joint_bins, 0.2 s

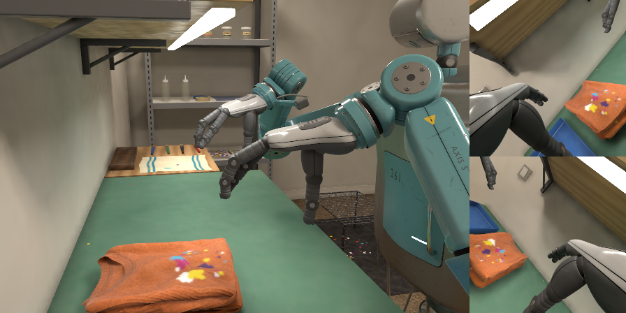R joints 70 35 -36 135 39 -100 46, 515 -135 231, 33 9 -94, 90 26 34, 96, tips 15 -12 123, 21 105 124, 4 106 126. L joints 60 38 -21 137 41 -103 38, 509 196 233, 33 -7 -94, -92 20 -34, 96, tips 15 12 123, 21 -105 124, 4 -106 125. Torso joints 214. Base. Camera 643 661 414, -18 -95 -24, -98 18 0

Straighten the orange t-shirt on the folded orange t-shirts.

done
